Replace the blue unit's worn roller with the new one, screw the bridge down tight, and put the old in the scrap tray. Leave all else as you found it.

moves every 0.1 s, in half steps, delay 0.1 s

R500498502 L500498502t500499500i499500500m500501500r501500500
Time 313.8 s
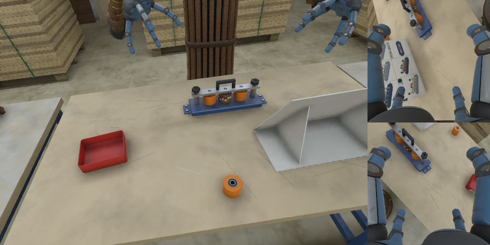C544 R463583467545571446411532468195t500390679i609500679m500609679r391500679e395608568 L630594468438572469467512594195t500610679i610500679m500390679r390500679e686597578

R502500502500498502500t500506500i494500500m500494500r506500500 L493500503496504497500t500494500i494500500m500506500r506500500
R504504503499496504500t500512500i489500500m500489500r511500500 L485502504493510493500t500488500i488500500m500512500r512500500
R510508504501494508500t500511500i489500500m500489500r511500500 L473504506488520486500t500489500i488500500m500512500r512500500
R514510504502492512500t500508500i489500500m500489500r511500500 L462506508481530477500t500491500i489500500m500511500r511500500
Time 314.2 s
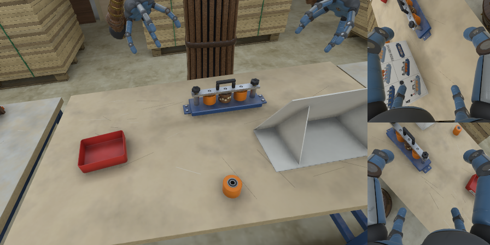C544 R464584468544572447411530467182t500400679i601500679m500601679r399500679e395607568 L628594469439573470473517595181t500600679i600500679m500400679r400500679e685598578

R518512503503488517500t500506500i489500500m500489500r511500500 L452508509476538470500t500495500i489500500m500511500r511500500
R524516504503484521500t500505500i489500500m500489500r511500500 L442510509473548467500t500495500i489500500m500511500r511500500e509478467
R528520504504480523500t500506500i489500500m500489500r511500500 L436512510473554465500t500494500i489500500m500511500r511500500
R532524505506478525500t500507500i489500500m500489500r511500500 L435512512473556465500t500493500i489500500m500511500r511500500
